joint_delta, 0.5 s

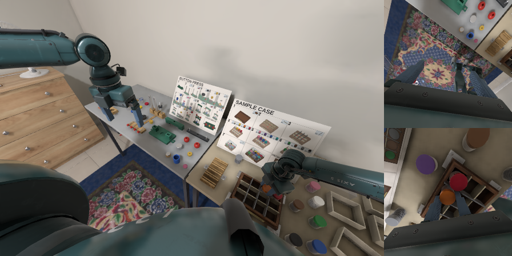R joints 74 47 -107 100 -107 65 -57, 421 -224 837, -1 0 -100, -90 -43 1, 35. L joints -26 114 32 117 111 -83 38, 373 338 1128, 0 0 -100, 0 -100 0, 110. Torso joints 472. Base. Head 16 43. Camera 109 23 1406, 71 20 -68, 28 -96 0

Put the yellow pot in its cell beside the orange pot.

R500500500501500501500514
